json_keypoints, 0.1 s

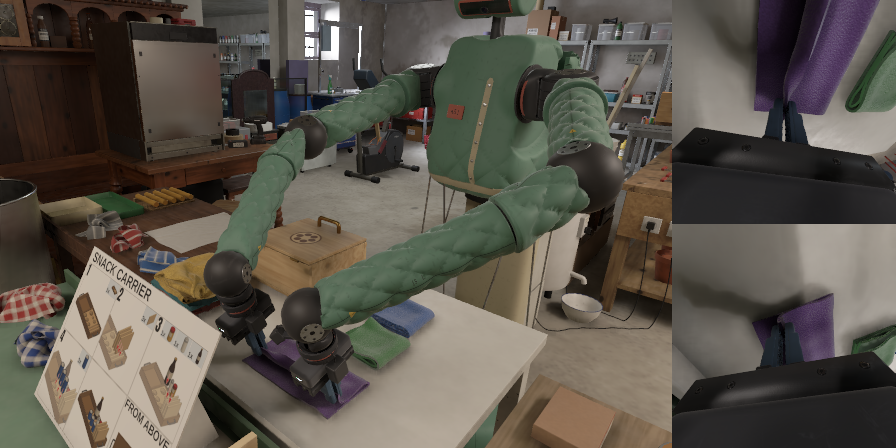R 927 74 30, -31 -4 -95, -94 -14 31, 6. L 891 281 30, -31 -5 -95, -94 -14 31, 6. Camera 1326 798 616, -60 -72 -35, -77 63 2
{"right": {"points": [964.3, 77.9, 144.4, 939.2, 75.3, 26.4, 914.9, 71.8, 34.5]}, "left": {"points": [927.8, 286.3, 143.6, 878.5, 278.9, 33.7, 902.7, 282.4, 25.6]}}

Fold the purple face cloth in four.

{"right": {"points": [966.8, 78.7, 141.2, 942.8, 75.2, 22.9, 917.3, 71.3, 31.2]}, "left": {"points": [930.1, 286.4, 141.0, 880.8, 279.3, 31.0, 906.3, 283.0, 22.7]}}
